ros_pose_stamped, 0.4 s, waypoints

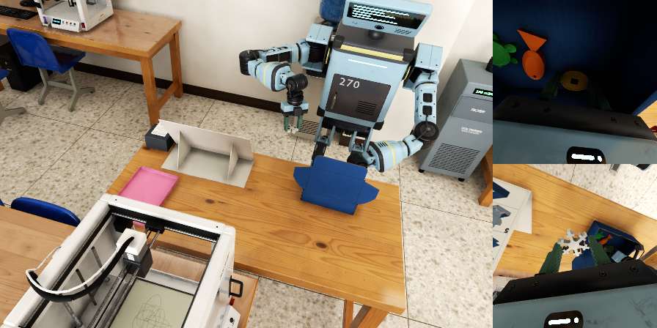R 394 -244 262, 13 9 -99, -58 82 0, 50. L 527 47 19, 26 -8 -96, 26 97 -1, 50. Base. Camera 1663 -91 1219, -70 -19 -69, -32 95 6
right_pose: {position: {x: 0.3943, y: -0.2438, z: 0.2622}, orientation: {x: -0.303, y: 0.950, z: 0.025, w: 0.076}}
right_gripper: {position: 0.0498}
left_pose: {position: {x: 0.5267, y: 0.0467, z: 0.0185}, orientation: {x: 0.129, y: 0.982, z: -0.024, w: 0.135}}
left_gripper: {position: 0.0496}
base: {forward: 0.0000, left: 0.0000, turn_left: 0.000}

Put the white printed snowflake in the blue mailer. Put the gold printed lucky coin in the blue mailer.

right_pose: {position: {x: 0.3951, y: -0.2437, z: 0.2618}, orientation: {x: -0.303, y: 0.950, z: 0.025, w: 0.076}}
right_gripper: {position: 0.0480}
left_pose: {position: {x: 0.5266, y: 0.0470, z: 0.0181}, orientation: {x: 0.131, y: 0.981, z: -0.023, w: 0.138}}
left_gripper: {position: 0.0616}
base: {forward: -0.0003, left: -0.0009, turn_left: 0.000}
